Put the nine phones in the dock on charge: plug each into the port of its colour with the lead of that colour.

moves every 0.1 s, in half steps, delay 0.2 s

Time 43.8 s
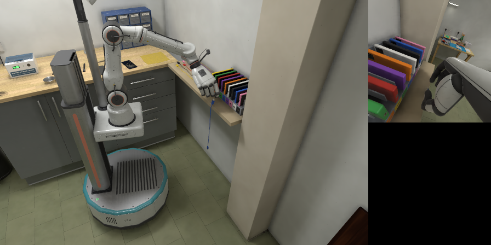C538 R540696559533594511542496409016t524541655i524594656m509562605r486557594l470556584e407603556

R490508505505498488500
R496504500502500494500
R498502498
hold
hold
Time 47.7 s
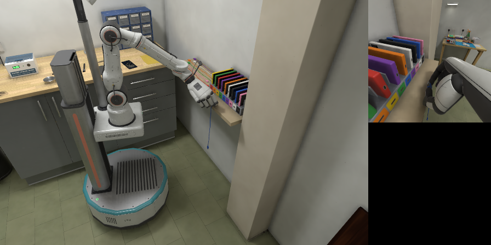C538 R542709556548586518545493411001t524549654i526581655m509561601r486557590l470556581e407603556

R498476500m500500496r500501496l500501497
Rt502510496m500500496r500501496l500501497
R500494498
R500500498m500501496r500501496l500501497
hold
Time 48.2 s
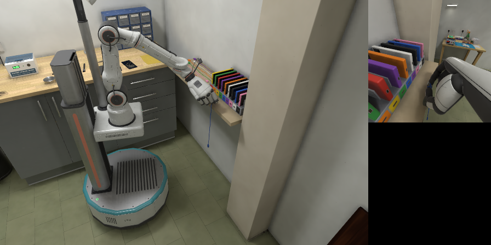C538 R542705556548586518545493411001t524549654i526581656m509562594r486558584l470558576e405603555

hold
R498496500500500502500m500501499r499502499l500501499
R498492498498500504500
R496488496497500506500
R494484497497500508500
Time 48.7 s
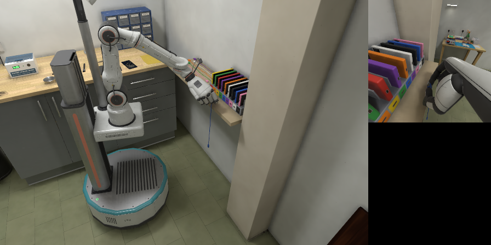C538 R542705556547586518545494411002t524549654i526581656m509563590r486559580l469559573e405603555

R494476497495500512500
R492470495493500517500
R489466493492502521500
R487460493490500525500
R486452495488498527500
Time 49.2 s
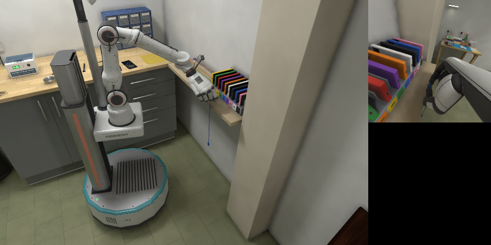C538 R540700555539591513545494411002t524549654i526581656m509564589r486560580l469560572e404603555

R484444497488498525500
R482434501490496525500
R480424504492494523500
R481418508491492519500
R479410512493490515500
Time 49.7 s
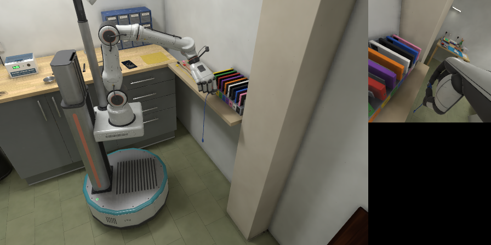C538 R535687553518598503547495412002t524549654i526581656m509564589r486560580l469560572e405603556

R477404514497488510500
R475396518498486506500
R476388522500484500500
R474384526502482498500
R474380528504480496500
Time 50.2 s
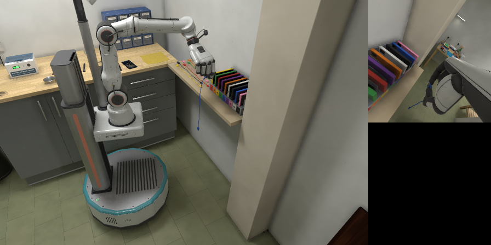C538 R528663557507600499556496417002t524549654i526581656m509564589r486560580l469560572e402603555

R475382532506480496500
R475388534505478494500
R479400534506478496500
R481410538506478496500
R483424541506476496500
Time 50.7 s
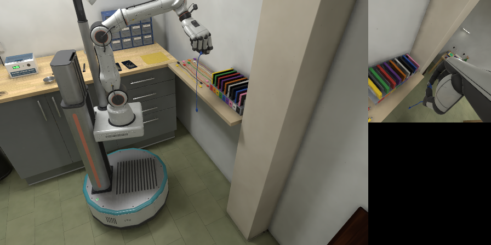C538 R521632565510599504570495429002t524549654i526581656m509564589r486560580l469560572e395603553

R484438545504476496500
R486446547504476498500
R488460551504474498500
R490472553502472498500
R493482559502472498500
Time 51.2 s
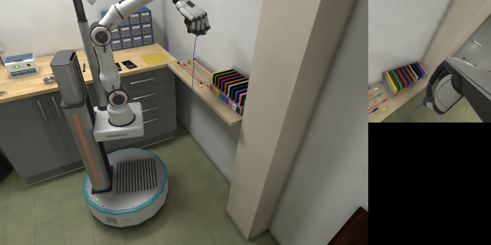C538 R517612577512599509584495446002t524549654i526581656m509564589r486560580l469560572e396603553

R493492561502472500500t502510495i501492497r500501499
R495498561502470500500
R495498561502470500500
R495500561502472500500
R497500560502472500500
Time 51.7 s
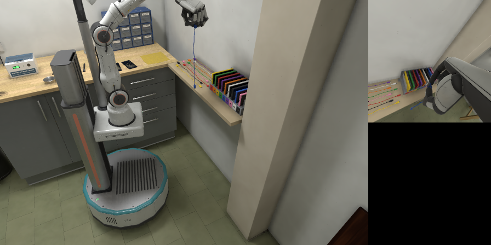C538 R514608593510599512595494470002t524549654i526581656m509564589r486561579l469560572e397603553

R497500558504472500500
R496498554504474500500
R496500548502476500500
R496500545502478498500
R497498536502482498500
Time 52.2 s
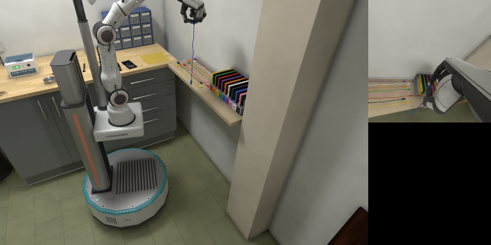C538 R512607610506599514600495496002t524550654i526582656m509564589r486561579l469560572e400603555

R496498530502486500500
R498500524502488500500
R500500520502490500500
R499498510502494500500
R498498506502496500500
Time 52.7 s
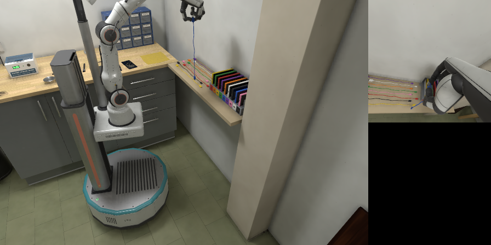C538 R511608620504599515599494512002t524550654i526582656m509564589r486561579l469560572e403603556

hold
hold
hold
hold
hold
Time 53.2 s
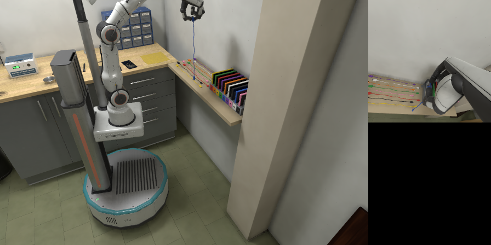C538 R511607622503599516599494515001t525550654i526582657m509564589r486561579l469560572e404603557

hold
hold
hold
hold
hold
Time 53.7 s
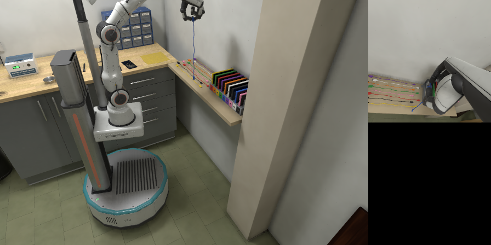C538 R511607622504599516599494515001t525550654i526582657m509564589r486561579l469560572e404603557

Rt502509496i502491495
hold
hold
hold
R500502498
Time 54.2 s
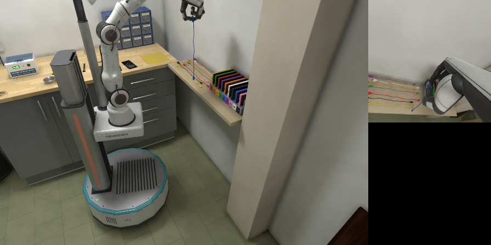C538 R511607622504599516599494515002t525550654i526582656m509564589r486561579l469560572e404603557

R500508500
R502516504500498500500
R502524506
R505534508500496500500
R505542510500496500500
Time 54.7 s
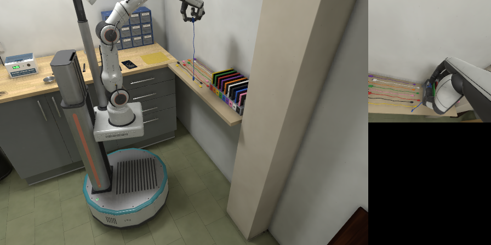C538 R512609623503599516599494516002t525550654i526582656m509564589r486561579l469560572e403603556

R501550516498494500500
R496556522496492498500
R486562531492492497500
R477568540490490495500
R470574551486488495500
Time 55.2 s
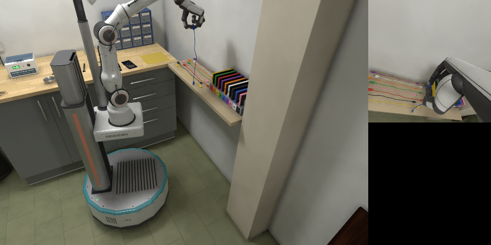C538 R512622627503599514598494521002t525550654i526582656m509564589r486561579l469560572e401603555

R464578555482486495500
R461582561481486493500
R461580563483488493500
R459580568484490495500
R460582572486490497500
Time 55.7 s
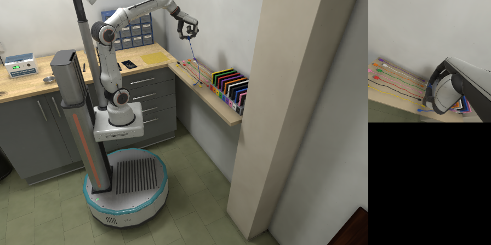C538 R504643640507600499594493533002t525550654i526582656m509564589r486561579l469560572e399603554

R462582573488492497500
R460584577490494495500
R460582579490496495500
R460582579490496497500
R460582579490496497500t501509497i502490495
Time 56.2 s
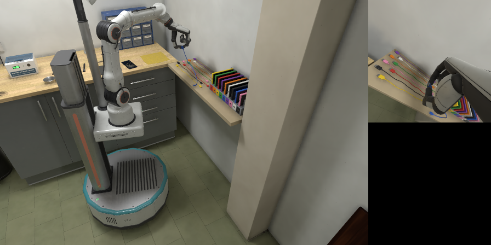C538 R494665660513598486591494541002t525550654i526582656m509564589r486561579l469560572e404603562

R460582577492494495500
R462580575492494495500
R466574571494496497500
R469570565494498498500
R472562556496498498500
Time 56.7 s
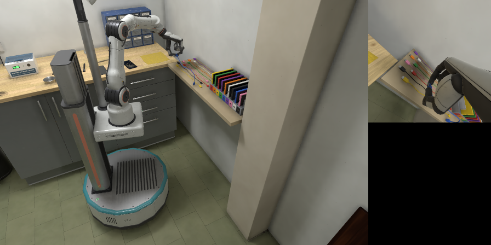C538 R483687681518595476589494545002t525550654i526581656m509564589r486561579l469560572e410607581

R478554546
R481546538
R486536525502498500500
R489530517
R495522508
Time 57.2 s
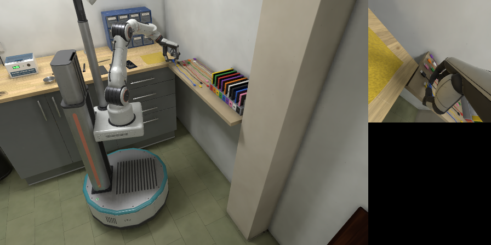C538 R476704696520594473588495547002t525550654i527581656m509564589r486561579l469560572e411615597

R498514504
R498508500
hold
R500500498
hold
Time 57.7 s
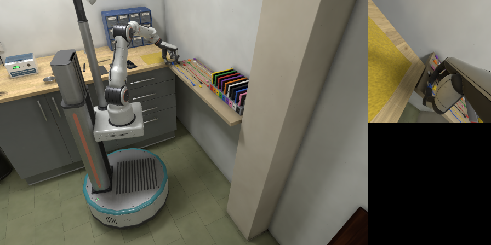C538 R475710699520594473588495547002t525550654i527581656m509564589r486561579l469560572e412617601

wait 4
R500498496
hold
hold
hold
Rt500504499i500495498
Rt499500500i500499500
Rt500499500i500501500
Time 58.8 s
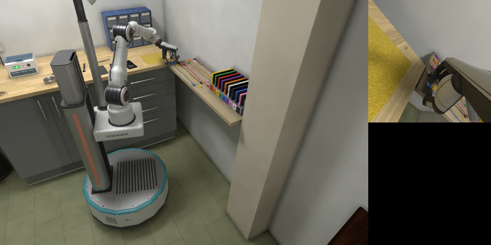C538 R475710698520594473588495547002t525550654i527581656m509564589r486561579l469560572e412617600

Rt500498500i500502500
Rt501498499i500502499
Rt500497499i500503499
Rt500494500i499508500m500499506r500498505l501498504
Rt500495501m500498510l500498504
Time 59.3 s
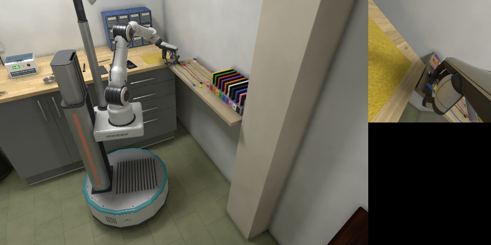C538 R475710698520594473588495547005t525547654i526584657m509564589r486561579l469560572e412617600

Rt500497501m500497511r500497510l501497508
Ri499501500m499500509l500499505
Rm499500506r500500505l500500504
Rr500500503l501500502
Rm500500502r500500503l501500502
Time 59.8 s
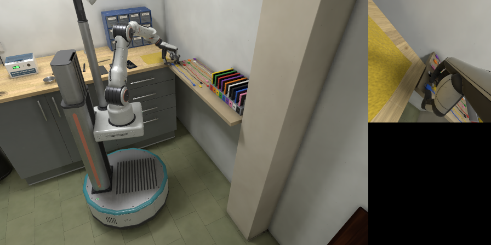C538 R475710698520594473588495547013t525542655i525592657m509561601r486558589l469556580e412617600

Rl501500502
Rm500501501r500499502l500500502
hold
R500496498l500499501
Rl501499501
R500496498
R500494498
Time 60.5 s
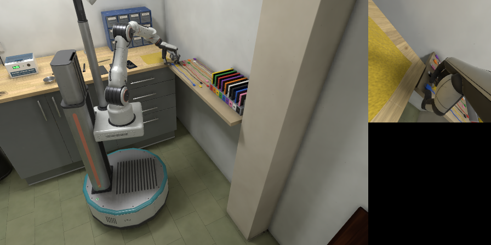C538 R475710699520594473588495547014t525542655i524592657m509562605r486557593l469556584e412617600

R498490498504500502500
R498486496510500503500
R496484494517500509500
R493480493523500512500
R493482491531500516500
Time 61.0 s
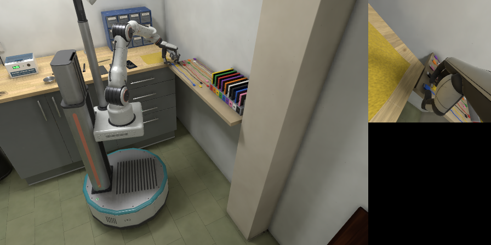C538 R474708699518596478588494547014t525542655i524592657m509562605r486557594l470556584e411615598

R491484489536500517500
R491486489536502517500
R493490491531502516500
R496494494523500512500
R498496496515500509500
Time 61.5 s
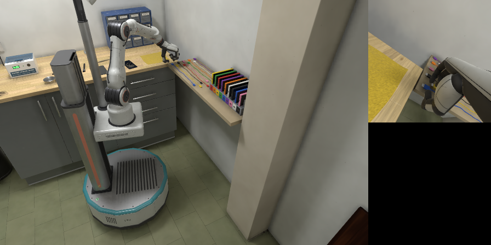C538 R471705698503600506589494545014t525542655i524592657m509562605r486557594l470556584e410609584

R498496496508500503500
hold
hold
hold
hold
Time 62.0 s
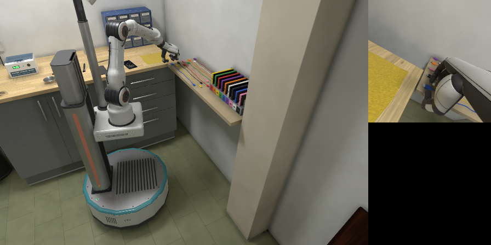C538 R470704698498599516589495545014t525542655i524592657m509562605r486557594l470556584e409607579

hold
R504502498
R508506497t500503499i501496499m500500499r500501499l500500499
R512510497t499502500i500498500m500500501r500501500l500500501
R512514497t500503499i501497499m500500501l501500500
R514516495500498502500t500506498i500494498m500500497r500500497l500500498
R512514495t500499500i500499500m500501500r500499500l501500500
